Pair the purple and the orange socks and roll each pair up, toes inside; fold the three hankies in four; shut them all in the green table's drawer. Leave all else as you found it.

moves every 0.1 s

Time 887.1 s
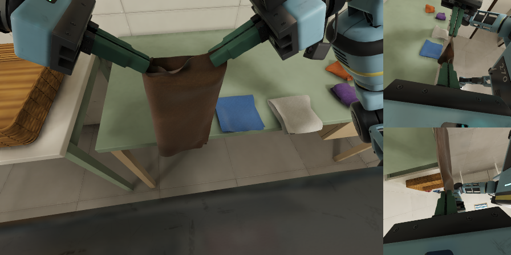C558 R501541309419557489514500401002e594566299 L474540306578562511514500401002e381559275 E492558

hold
hold
hold
hold
hold
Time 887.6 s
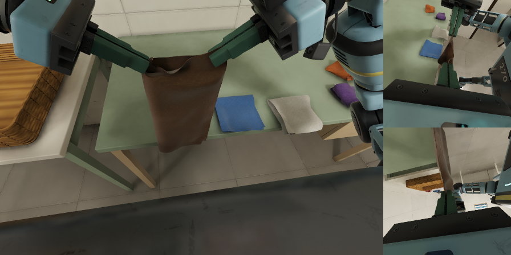C558 R501541309419557489514500401002e594566299 L474540306578562511514500401002e381559275 E492558

hold
hold
hold
hold
hold
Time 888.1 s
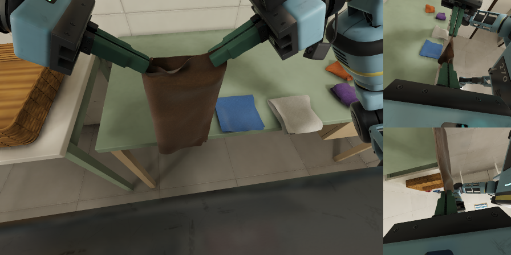C558 R501541309419557489514500401002e594566299 L474540306578562511514500401002e381559275 E492558

hold
hold
R501504500500499498500 L499504499
R502508499501499497500 L498509498
R502511499501500496500 L497511498501501500500
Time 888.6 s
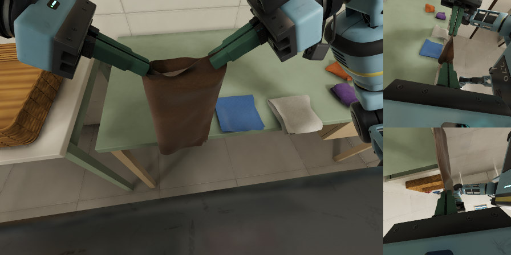C558 R501543309420559488515500401002e594566299 L474542305578562511515500401002e380560274 E492558

R502511499501500496500 L498511498
R502513500 L499513499
R501515501 L499516500
R501517501 L498517501
R501517501 L498517501
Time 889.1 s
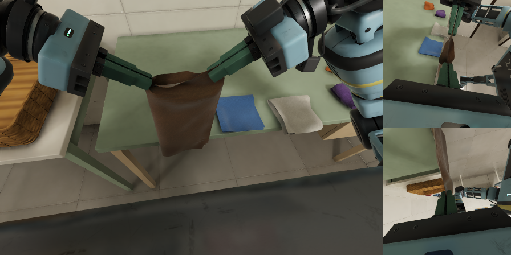C558 R502550309422561488515500401002e596570296 L473549305578561511514500401002e379565271 E492558

R501514501 L498514500
R501509503 L498510501
R500504507 L498505506
R500502512 L497502512
R499500519 L496500519
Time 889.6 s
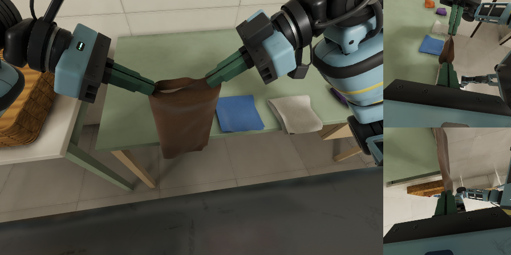C558 R501555312422562488515500401002e596572295 L473554307578561511513500401002e379568270 E492558

R497499525 L495499525
R497499528 L495499527500499501500
R497500528 L495500527
R497501526 L495501526501500501500
R497502525502501500500 L496503525
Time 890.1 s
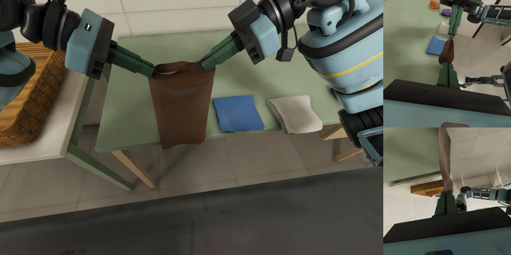C558 R499555325422561488515500401002e591570299 L471554321578561511514501401002e383567273 E492558

R498504525 L496505524502500501500
R498507524502500500500 L496507523
R497508524502500500500 L496508523502499501500
R497509524502500500500 L495509524502499501500
R497511525503501500500 L495511524
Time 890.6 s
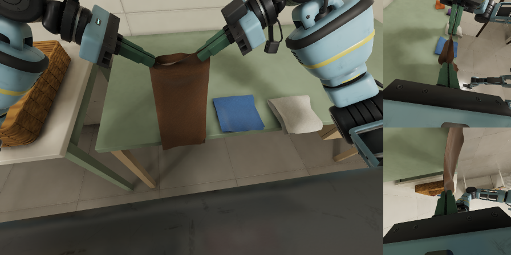C558 R497559337422561489515503401002e586570301 L469558333578562513514504401002e386567276 E492558

R497514525503501500500 L496514524502500500500
R497517525503500500500 L496517525503500501500
R497519525503500500500 L496520525503500501500
R497520524503501500500 L496520523503499501500
R497521524503501500500 L496521523503499501500
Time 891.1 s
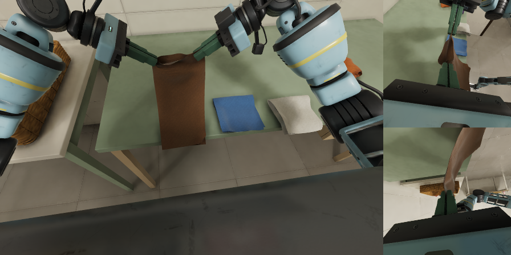C558 R496568350421561493515507401002e581571302 L467567346577561516514508401002e391569278 E492558

R498521523503500500500 L497521522503500501500
R498521522504500500500 L497522521503500501500
R497521521504501500500 L496522521504499501500
R497522520505501500500 L497522520504499500500
R498521518505500500500 L497522518504500501500
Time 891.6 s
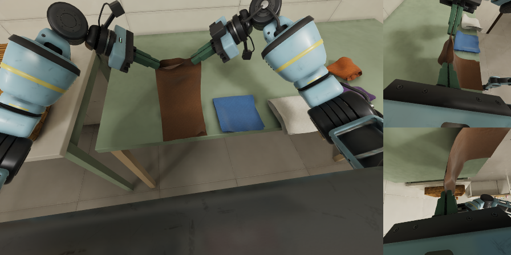C558 R494580361421561497515514402002e576573303 L466579357577561519514514402002e396572280 E492558

R499520517504500500500 L497520516505500501500e505502502
R499517515504501500500 L498517514505500501500
R498516513505501500500 L497516512505499501500
R499515511505500501500 L498515510504499501500
R499514510505500501500 L498514510505500501500
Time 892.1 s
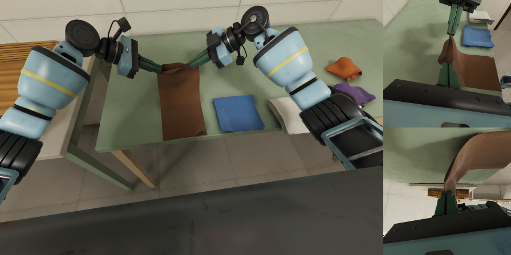C558 R493590369420560501515522403002e573575303 L465588364576560525514522403002e398574280 E492558

R500512509505501500500 L498513509505500501500
R500510507505501500500 L498511507505500501500
R500506504 L499506503
hold
hold
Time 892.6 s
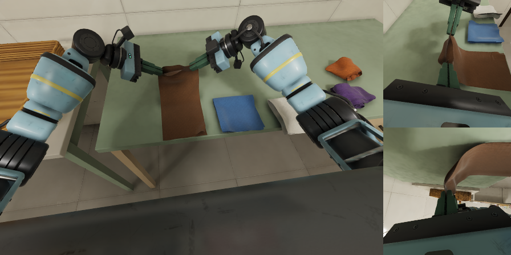C558 R493594371420559505514528405002e572577302 L464593367576559528513528405002e400575280 E492558

L499500500
R501500499501500499500 L499500499501500500500
R501502493505501498500 L500503494505499501500
R502504487509502497500e516515488 L500506487509499503500
R503505483511502496500e519517485 L501507483512499503500
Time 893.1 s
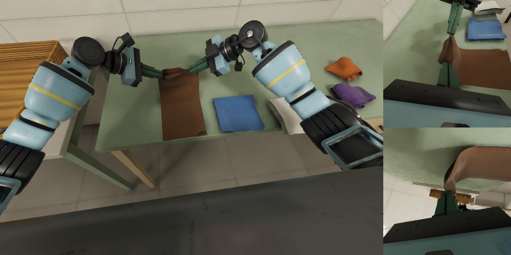C558 R493595369421561511513534407002e575579300 L465594364574559533513535407002e397579276 E492558

R504504483512503496500 L501506483512499503500
R504504483512503496500 L500507484512499503500
R504505483511503496500 L501507483512499504500
R503505483510502497500 L501506483510499504500
R503504483509502498500 L501506483509498503500
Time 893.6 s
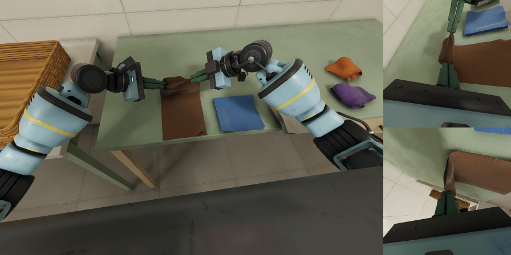C558 R494597359426562528512552416002e585586292 L466597355570554547512556418002e389586266 E492558

R504504483508503498500 L501506482509498503500
R504504482507503498500 L501505482509498503500
R504504482507502498500 L501505482508498504500
R504505483508502498500 L501505482508498504500
R505505484508503498500 L501505483509498504500
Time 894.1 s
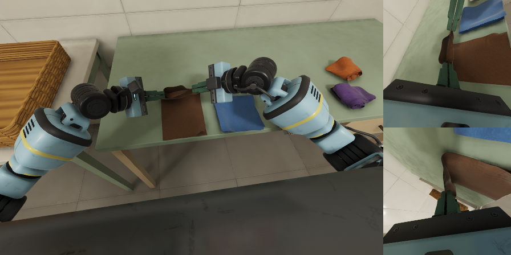C558 R495600349429559539511563423002e592590285 L467600345566549557511569428002e385591257 E492558

R504505483507503498500 L501506483509499503500
R504505484506502498500 L501506483507499503500
R504505485505502498500 L500506483506498502500
R504505485505502499500 L500506484506498502500
R505505484504501499500 L500506484506498502500
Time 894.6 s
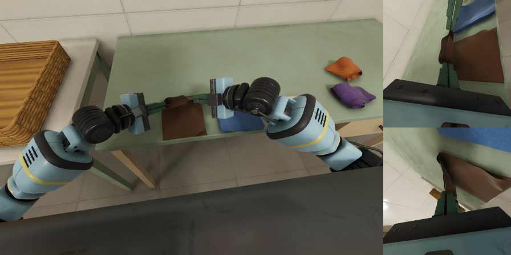C558 R497602340432556546510570430002e596594278 L469603336563544564509578438002e383597247 E492558

R505505485504501499500 L501506484505498502500
R505505486505502499500 L501506484505499502500
R504505486505502500500 L500506485506499502500
R504506485504502500500 L500507485506498502500
R504507486504501499500 L500507485505498502500
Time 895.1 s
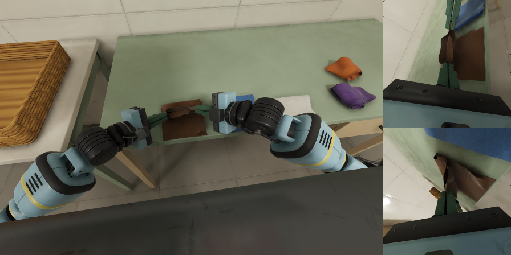C558 R498605332432553551509575435002e600598270 L470606328561539569508584446002e383602238 E492558

R505507487504501499500 L500507485504498502500
R504508487504501500500 L500507486503498502500
R504508487504501500500 L500507486503498502500
R504509487505501500500 L500508486503498502500
R504509488504501500500 L500508487502497502500
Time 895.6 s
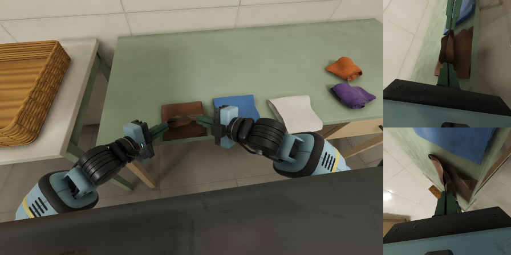C558 R499609325432549555509580440002e602601261 L471609321559536573507587451002e385606229 E492558

R504506493 L499505492501498501500
hold
R502500501501501499500
hold
hold
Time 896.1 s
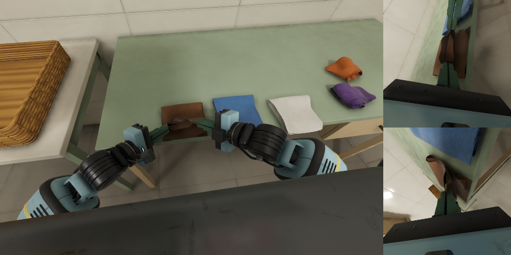C558 R499610323432547556509581442002e603602258 L471611319558536573507587452002e386607226 E492558

R503503499501501500500 L499503497501499501500
R504505496502502500500 L500506494502499502500
R504506495503502499500 L501507491502499502500
R504506495503502499500 L500506492502498502500
R503504497e499505488 L499504495
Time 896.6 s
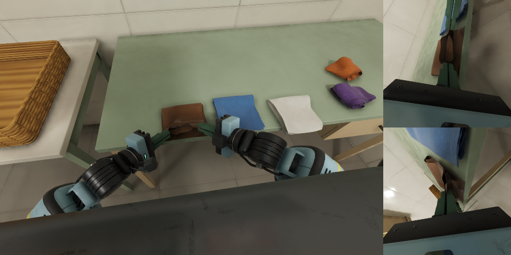C558 R500612320432545558508583444002e604603254 L472613316556534575506589455002e387609222 E492558

R503502500
hold
hold
R500500500500500500500 L500500500500500500500
hold
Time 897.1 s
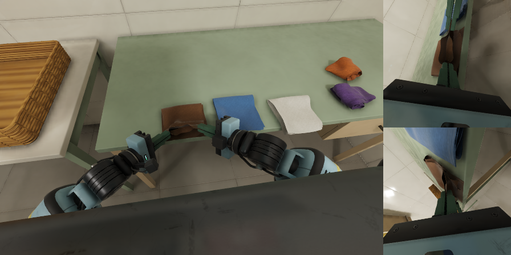C558 R500613320432545558508583444002e603604253 L473613315556534575506589455002e388609221 E492558

hold
hold
R500500500500500500500 L500500500
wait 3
R501500501500500500510 L499500500500500500510
R502500502500501500508 L498500501500500500508
R503500503501502499514e496505494 L498500501500500500516
R502499502 L499499501
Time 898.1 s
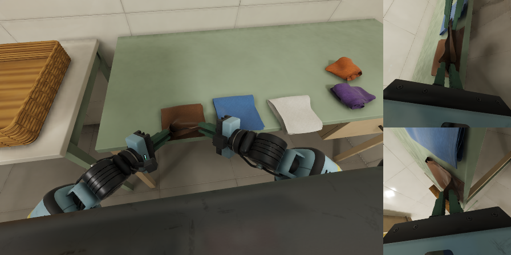C558 R501613320433545558508583445014e603604252 L472613316556534575506589455017e387609221 E492558

R501498500500501500507 L499498500
R502497498 L499498499
R504497496500500500500 L498497497501500500503
R507495494 L495496494
R510493491500500500503 L493495491
